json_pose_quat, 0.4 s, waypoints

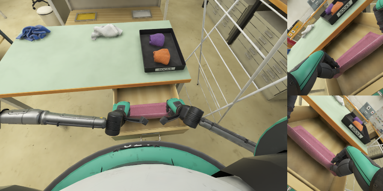R 319 -173 763, 0 0 -100, 99 13 0, 3, tips 17 34 125, 22 52 126, 1 51 126, -13 47 122, -27 49 109. L 317 52 779, 0 0 -100, -99 11 0, 0, tips 16 -39 125, 22 -51 126, 3 -49 126, -13 -47 121, -27 -49 110. Base. Head -6 57. Camera 89 -7 1368, 50 -5 -87, -10 -99 0
{"right": {"position": [0.319, -0.173, 0.763], "rotation": [0.001, 0.661, 0.751, 0.001], "gripper": 0.003, "thumb": [0.017, 0.034, 0.125], "index": [0.022, 0.052, 0.126], "middle": [0.001, 0.051, 0.126], "ring": [-0.013, 0.047, 0.122], "little": [-0.027, 0.049, 0.109]}, "left": {"position": [0.317, 0.052, 0.779], "rotation": [0.000, 0.667, -0.745, -0.002], "gripper": 0.000, "thumb": [0.016, -0.039, 0.125], "index": [0.022, -0.051, 0.126], "middle": [0.003, -0.049, 0.126], "ring": [-0.013, -0.047, 0.121], "little": [-0.027, -0.049, 0.110]}, "base": [0.000, 0.000, 0.000], "head": [-0.101, 1.001]}

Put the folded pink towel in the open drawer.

{"right": {"position": [0.382, -0.173, 0.733], "rotation": [-0.073, 0.657, 0.746, -0.084], "gripper": 0.000, "thumb": [0.021, 0.075, 0.103], "index": [0.018, 0.026, 0.113], "middle": [0.005, 0.038, 0.118], "little": [-0.028, 0.049, 0.109]}, "left": {"position": [0.397, 0.053, 0.742], "rotation": [0.068, 0.664, -0.741, -0.078], "thumb": [0.021, -0.081, 0.101], "index": [0.018, -0.026, 0.113], "middle": [0.005, -0.037, 0.119]}}
